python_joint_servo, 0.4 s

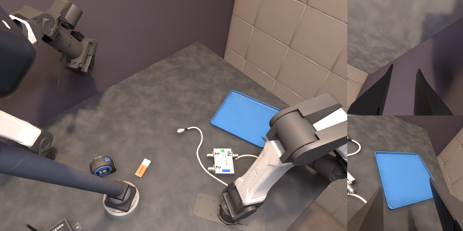R joints -59 11 127 69 26 26, 293 -373 125, 67 64 -39, 73 -44 53, 75. L joints 15 -21 111 61 88 12, 299 224 176, 46 -15 -87, 9 99 -12, 38. Camera -240 -221 783, 60 17 -78, 28 -96 0
right.servo_j([-1.023, 0.186, 2.216, 1.209, 0.452, 0.448])
right.gripper.move(0.075)
left.servo_j([0.255, -0.370, 1.944, 1.059, 1.544, 0.201])
left.gripper.move(0.038)

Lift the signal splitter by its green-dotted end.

right.servo_j([-0.784, 0.084, 2.123, 1.281, 0.717, 0.296])
left.servo_j([0.525, -0.158, 1.842, 1.014, 1.588, 0.241])
